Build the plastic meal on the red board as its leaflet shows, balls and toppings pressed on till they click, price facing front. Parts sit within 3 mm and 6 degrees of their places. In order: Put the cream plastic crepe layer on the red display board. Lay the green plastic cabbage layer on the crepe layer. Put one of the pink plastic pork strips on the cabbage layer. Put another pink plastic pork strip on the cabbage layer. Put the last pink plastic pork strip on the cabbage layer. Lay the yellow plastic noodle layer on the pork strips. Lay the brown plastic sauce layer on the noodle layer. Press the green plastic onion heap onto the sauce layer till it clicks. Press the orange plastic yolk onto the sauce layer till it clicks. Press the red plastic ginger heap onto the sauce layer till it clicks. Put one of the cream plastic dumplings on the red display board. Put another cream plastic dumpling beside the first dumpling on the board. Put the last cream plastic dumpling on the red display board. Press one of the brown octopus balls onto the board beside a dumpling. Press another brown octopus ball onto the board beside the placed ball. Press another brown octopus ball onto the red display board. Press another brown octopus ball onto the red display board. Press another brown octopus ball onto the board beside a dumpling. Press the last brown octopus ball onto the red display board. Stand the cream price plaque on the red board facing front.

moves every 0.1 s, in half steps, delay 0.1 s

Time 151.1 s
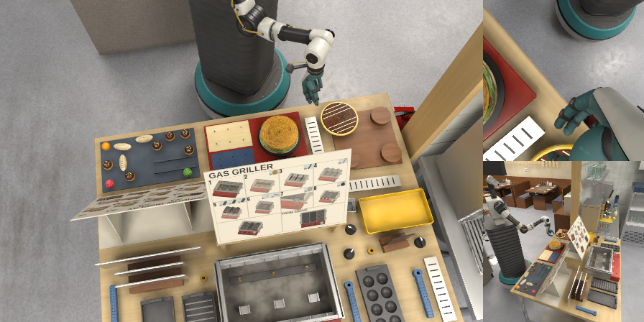C568 R566862460526568431477574564029t515525624i524569625m506568626r490540566l479539559e510826531

R581500524498516499500
R552498516498510499500
R523496508498504499500
R505496505
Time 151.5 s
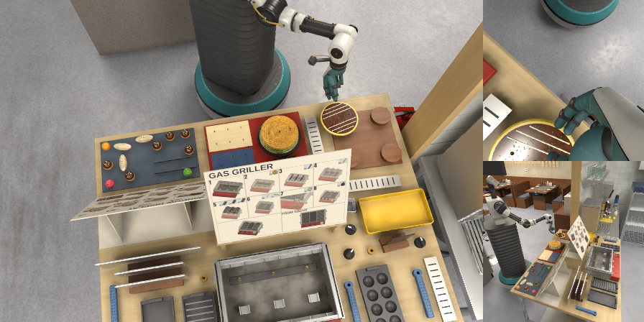C568 R581863464519567428483574565029t515525624i524569625m506568626r490540566l479539559e521819533

hold
hold
hold
hold
